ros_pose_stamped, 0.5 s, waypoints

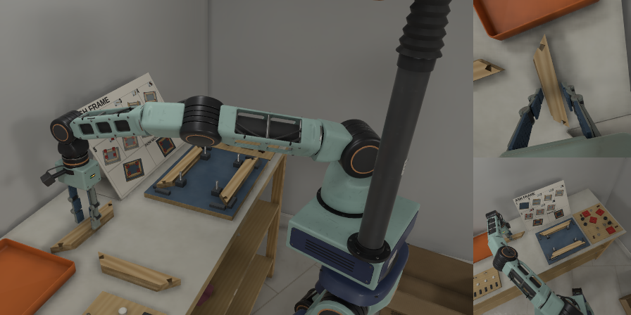R 618 357 32, 0 0 -100, 98 21 0, 46. Base. Camera -246 847 772, 51 -70 -50, -79 -61 4
pose: {position: {x: 0.6185, y: 0.3569, z: 0.0325}, orientation: {x: -0.628, y: -0.778, z: 0.002, w: 0.001}}
gripper: {position: 0.0463}
base: {forward: 0.0000, left: 0.0000, turn_left: 0.000}

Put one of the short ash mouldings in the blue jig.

pose: {position: {x: 0.6186, y: 0.3569, z: 0.0254}, orientation: {x: -0.628, y: -0.778, z: -0.002, w: -0.001}}
gripper: {position: 0.0283}
